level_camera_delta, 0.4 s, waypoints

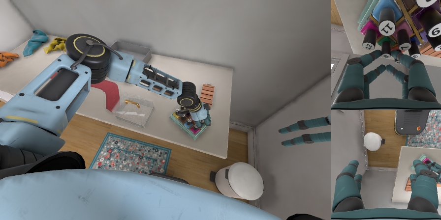R 389 345 108, 0 100 0, -97 0 23, 112, tips 19 -66 131, 19 66 131, -19 66 131, -19 -66 131. L 178 547 280, 50 87 -3, 4 1 100, 18, tips 18 17 131, 19 -16 131, -19 -7 128, -19 8 128. Base. Camera 636, -2 85 53, 100 2 0

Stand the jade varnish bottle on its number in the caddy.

R500500501501500500500t500500500i500500500m500500500r500500500 L485462504499501500512t500505500i500494500m500486502r500513502 B500500500
